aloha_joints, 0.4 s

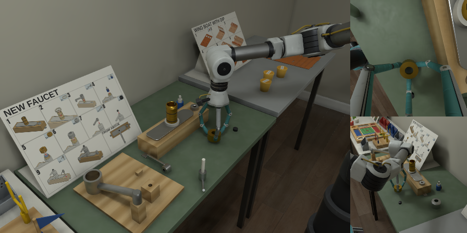R joints 53 37 -71 91 -119 85 -80, 487 -117 32, -1 1 -100, 64 -77 -1, 45, tips 0 -28 198, 26 15 199, -24 15 199. Torso joints 447. Base. Camera 31 667 718, 53 -64 -56, -77 -64 0
[0.930, 0.646, -1.243, 1.580, -2.070, 1.491, -1.400, 0.26, 0.000, -0.028, 0.198, 0.026, 0.015, 0.199, -0.024, 0.015, 0.199, 0.447, 0.000, 0.000, 0.000]

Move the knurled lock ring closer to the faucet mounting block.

[0.922, 0.657, -1.247, 1.545, -2.077, 1.463, -1.436, 0.17, 0.000, 0.006, 0.186, -0.022, -0.013, 0.176, 0.023, -0.011, 0.176, 0.447, 0.000, 0.000, 0.000]
